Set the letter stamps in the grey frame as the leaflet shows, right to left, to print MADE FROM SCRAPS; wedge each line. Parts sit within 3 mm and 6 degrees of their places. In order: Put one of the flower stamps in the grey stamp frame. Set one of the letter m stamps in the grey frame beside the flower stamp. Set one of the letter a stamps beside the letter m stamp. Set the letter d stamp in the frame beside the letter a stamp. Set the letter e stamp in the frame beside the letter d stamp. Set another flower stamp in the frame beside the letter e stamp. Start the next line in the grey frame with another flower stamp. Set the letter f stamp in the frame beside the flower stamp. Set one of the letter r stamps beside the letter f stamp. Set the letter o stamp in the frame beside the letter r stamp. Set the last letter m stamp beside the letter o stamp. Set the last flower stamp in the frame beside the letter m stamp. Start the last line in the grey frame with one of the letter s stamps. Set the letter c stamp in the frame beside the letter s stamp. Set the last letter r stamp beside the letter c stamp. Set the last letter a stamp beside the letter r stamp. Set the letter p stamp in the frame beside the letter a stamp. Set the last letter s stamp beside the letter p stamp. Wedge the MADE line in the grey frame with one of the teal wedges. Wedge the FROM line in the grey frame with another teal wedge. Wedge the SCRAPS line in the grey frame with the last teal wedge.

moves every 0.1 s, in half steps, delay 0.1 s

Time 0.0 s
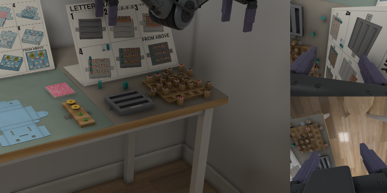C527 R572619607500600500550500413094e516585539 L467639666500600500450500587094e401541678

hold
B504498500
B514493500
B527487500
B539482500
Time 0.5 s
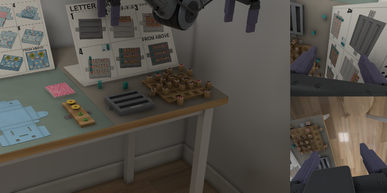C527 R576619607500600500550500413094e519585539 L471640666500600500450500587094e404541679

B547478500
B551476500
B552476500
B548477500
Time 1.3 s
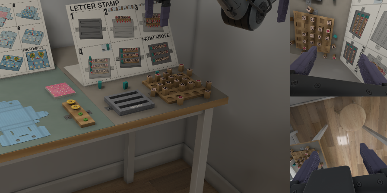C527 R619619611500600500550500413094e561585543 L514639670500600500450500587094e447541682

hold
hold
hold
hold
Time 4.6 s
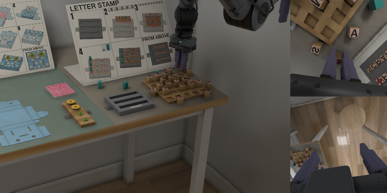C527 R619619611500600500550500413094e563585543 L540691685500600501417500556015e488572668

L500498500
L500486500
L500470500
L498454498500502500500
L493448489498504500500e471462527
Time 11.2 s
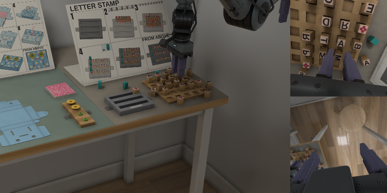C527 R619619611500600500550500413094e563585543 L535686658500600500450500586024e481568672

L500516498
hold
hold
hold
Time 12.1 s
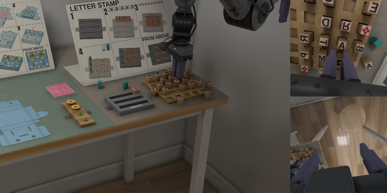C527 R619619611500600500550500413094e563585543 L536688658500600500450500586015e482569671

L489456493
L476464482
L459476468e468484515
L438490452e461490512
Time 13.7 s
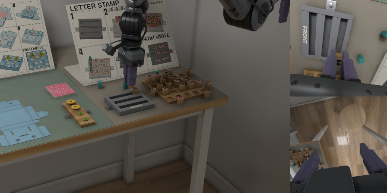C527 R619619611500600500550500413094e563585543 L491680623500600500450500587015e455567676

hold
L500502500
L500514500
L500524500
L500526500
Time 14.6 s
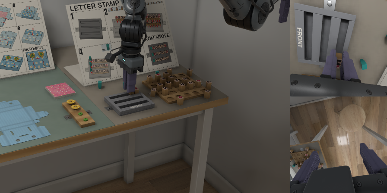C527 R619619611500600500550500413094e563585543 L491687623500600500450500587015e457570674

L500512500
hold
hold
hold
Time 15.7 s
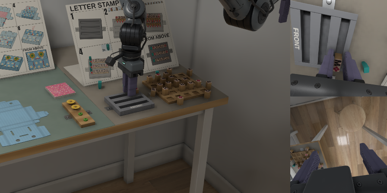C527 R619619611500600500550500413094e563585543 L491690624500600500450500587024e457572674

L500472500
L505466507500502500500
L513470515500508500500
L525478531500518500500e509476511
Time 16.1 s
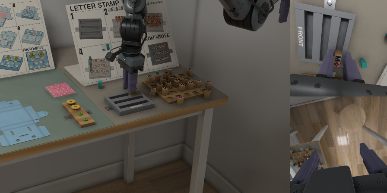C527 R619619611500600500550500413094e563585543 L492685624500600500451500587024e456569675

L537488550500530500500e517474512
L552494569500538500500e521476510
L563498582500544500500e527480509
L572500589500548500500e533482507
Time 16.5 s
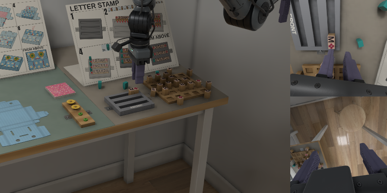C527 R619619611500600500550500413094e563585543 L500682635500600500470500596024e459564677

L572500591500548500500e538482506
L574498593500546500500
L572498593500546500500
L566500585500546500500
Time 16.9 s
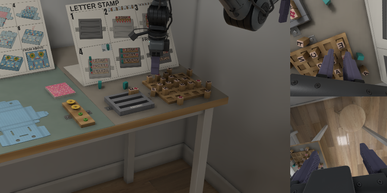C527 R619619611500600500550500413094e563585543 L516682655500600500507500600024e467560678

L557504574502544500500
L545508556502536500500
L531512537500524500500
L516510522500514500500
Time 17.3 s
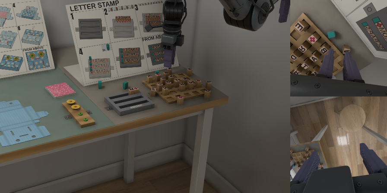C527 R619619611500600500550500413094e563585543 L529683672500600500539500592024e477560677

L505504509
hold
hold
hold
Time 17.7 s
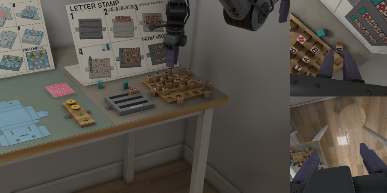C527 R619619611500600500550500413094e563585543 L531684674500600500544500590024e479560676

L500516498
L500530498e513510491
L500532498
L500526502500500500484
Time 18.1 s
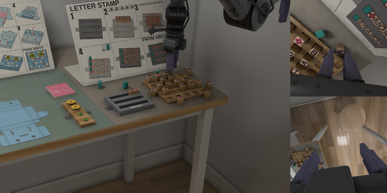C527 R619619611500600500550500413094e563585543 L531688674500600500544500590024e481562675

L498516500
hold
hold
hold
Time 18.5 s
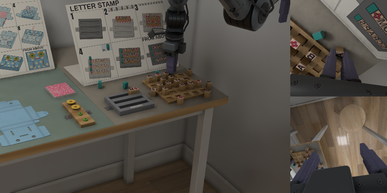C527 R619619611500600500550500413094e563585543 L531691674500600500544500590015e482564674

hold
L500498500
L500486500
L500470500500502500500
L498456498500506500500
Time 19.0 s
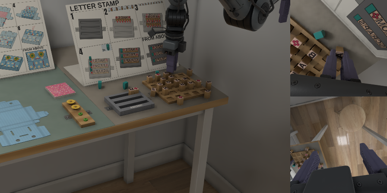C527 R619619611500600500550500413094e563585543 L531689674500600500544500590015e482564674

L495448491500514500500
L480458476500534500500
L468476461500554500500
L452490439500572500500e481478510
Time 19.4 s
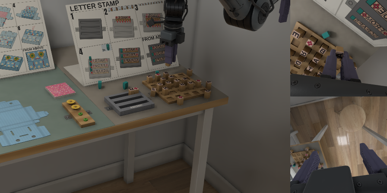C527 R619619611500600500550500413094e563585543 L528679670500600500561499579015e477557678

L439498424500586500500e481480508
L432500417500592502500e471496505
L430502415500592502500e468508503
L430502415498592500500e464514501
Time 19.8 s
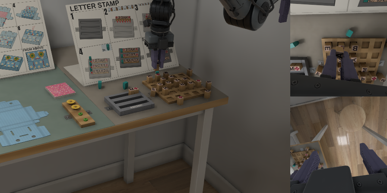C527 R619619611500600500550500413094e563585543 L514678653500600501597500524015e471554680

L432500415498592500500e466518499
L430500415500592500500e470522495
L432502417500592500500e473526493
L441502426500586500500e479526492
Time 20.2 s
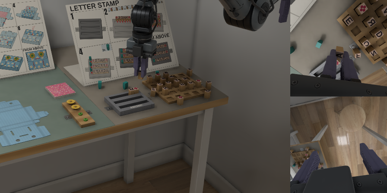C527 R619619611500600500550500413094e563585543 L498678634500600500589500455015e464557680

L452504439500578500500e483524492
L466508457498558500500e487522491
L476512474498538500500e495516493
L489508487500520500500e498508498
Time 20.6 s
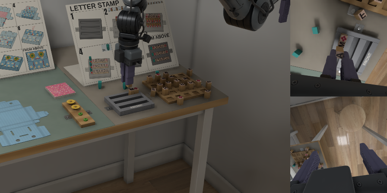C527 R619619611500600500550500413094e563585543 L488680622500600500553500415015e460564678

hold
hold
hold
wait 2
L500512500
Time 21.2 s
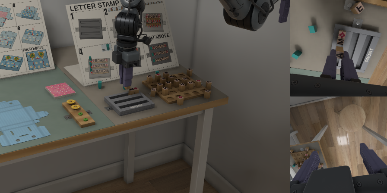C527 R619619611500600500550500413094e563585543 L488681621500600500550500414015e460564677

L500524500
L500526500
L500522500
L500520500
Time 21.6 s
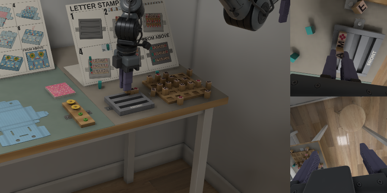C527 R619619611500600500550500413094e563585543 L488685622500600500550500414015e461566676

L500518500
L502516502
L502512500
hold
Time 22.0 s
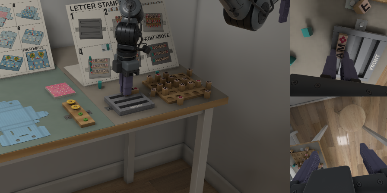C527 R619619611500600500550500413094e563585543 L488689622500600500550500414015e462569675

hold
L500500500500500500510
L500500500500500500509
hold
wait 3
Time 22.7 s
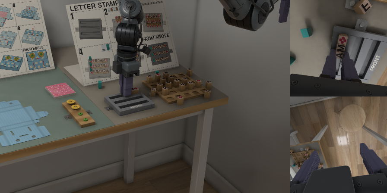C527 R619619611500600500550500413094e563585543 L488690622500600500550500414023e462569675

L500498500
L500484500
L502470500500498500500
L510468505500488500500
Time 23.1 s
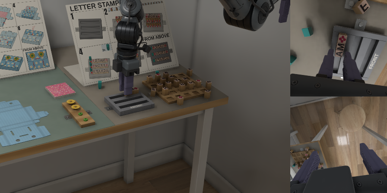C527 R619619611500600500550500413094e563585543 L488687622500600500550500414024e462568675

L521474512500474500500
L538484520500452500500
L556492525500432500500e520498500
L573496533500418500500
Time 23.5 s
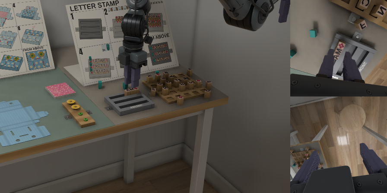C527 R619619611500600500550500413094e563585543 L494682625500600500573500431024e461566677

L587498540500410500500
L588500543500406502500
L589502541500408500500
L579502536500412500500e535514489
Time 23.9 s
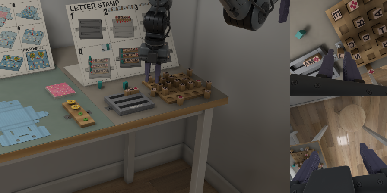C527 R619619611500600500550500413094e563585543 L513682634500600500600500494024e467567675

L563504530500420500500e533512489
L546508522502440500500
L529512513500460500500
L513508507500480500500
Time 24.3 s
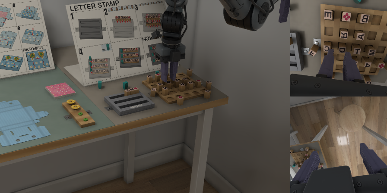C527 R619619611500600500550500413094e563585543 L526683639500600500589500545024e474570673

hold
L500500500
hold
L500502500
L498508500
L498516500500502500500
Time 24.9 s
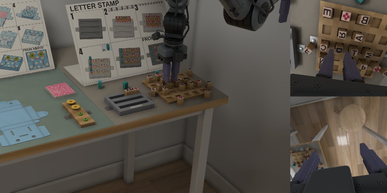C527 R619619611500600500550500413094e563585543 L527684640500600500587500550024e475572672

L500524500
L500526500500502500484
L500516498
hold
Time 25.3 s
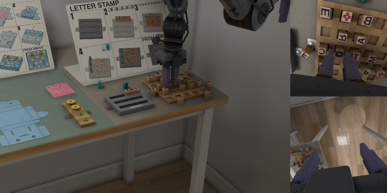C527 R619619611500600500550500413094e563585543 L527689640500600500587500549024e476574671

hold
hold
hold
L500498500
L500488500
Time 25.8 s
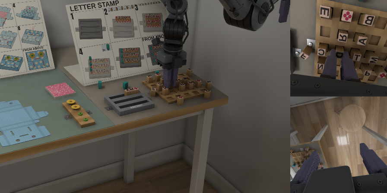C527 R619619611500600500550500413094e563585543 L527689640500600500587500549015e476574670

L498474500
L496462500500506500500
L488458495500516500500
L471464487500536500500
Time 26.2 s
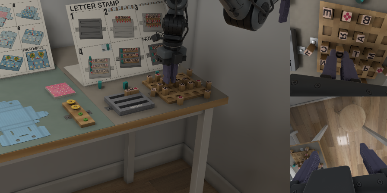C527 R619619611500600500550500413094e563585543 L526684640500600500588500547015e474572672

L448476475500558500500
L423490463500578500500e468478515
L406498455500594500500
L394500450500600500500
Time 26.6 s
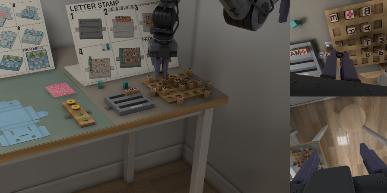C527 R619619611500600500550500413094e563585543 L515678634500600500600500506015e469567676

L392500448500598500500
L406504453498592500500
L423506463498584500500e476494502
L444508475500566500500
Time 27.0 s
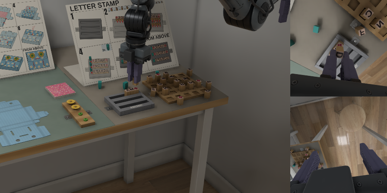C527 R619619611500600500550500413094e563585543 L493679623500600500577500437015e459565677

L465510483500542500500
L483508492500520500500
L496502498500506500500
hold
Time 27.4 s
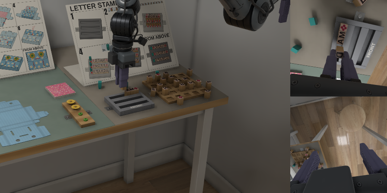C527 R619619611500600500550500413094e563585543 L484681619500600500551500414015e457565677

L500500500
L500502500
L500512500
L500524500
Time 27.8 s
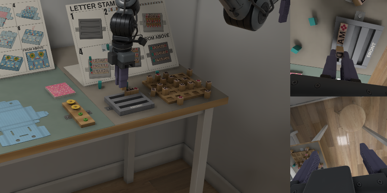C527 R619619611500600500550500413094e563585543 L484681619500600500550500414015e457565677

L498526500
L500524500
L502520500500502500500
L502518500
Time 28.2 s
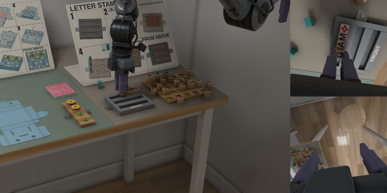C527 R619619611500600500550500413094e563585543 L484687619500600500550500414015e458568676

L502514500
L502512500
hold
L500502500
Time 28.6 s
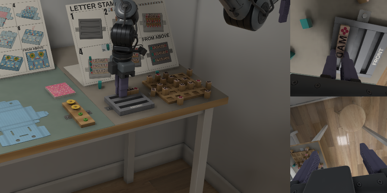C527 R619619611500600500550500413094e563585543 L484689619500600500550500413015e460570675

hold
hold
L500502500500500500510
L500502500500500500509
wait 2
L500490500
